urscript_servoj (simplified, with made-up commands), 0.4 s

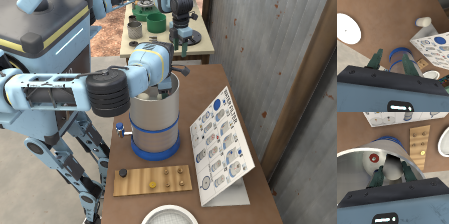R joints 108 0 -102 87 -84 79 63, 407 75 302, 1 0 -100, 40 -92 0, 47. L joints 107 67 -90 113 93 -93 -90, 414 347 361, 0 0 -100, 70 -72 0, 55. Torso joints 497. Base. Camera 612 -654 962, -18 70 -69, 97 24 -1
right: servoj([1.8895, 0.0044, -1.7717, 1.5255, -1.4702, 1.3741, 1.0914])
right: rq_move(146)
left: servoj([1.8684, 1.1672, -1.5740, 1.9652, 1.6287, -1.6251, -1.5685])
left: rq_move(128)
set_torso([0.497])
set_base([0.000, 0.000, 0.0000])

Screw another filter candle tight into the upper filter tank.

right: servoj([1.9117, -0.0041, -1.8145, 1.5108, -1.4218, 1.3342, 1.9799])
right: rq_move(168)
left: servoj([1.8698, 1.1670, -1.5731, 1.9635, 1.6292, -1.6260, -1.5697])
set_base([0.000, 0.000, -0.0001])
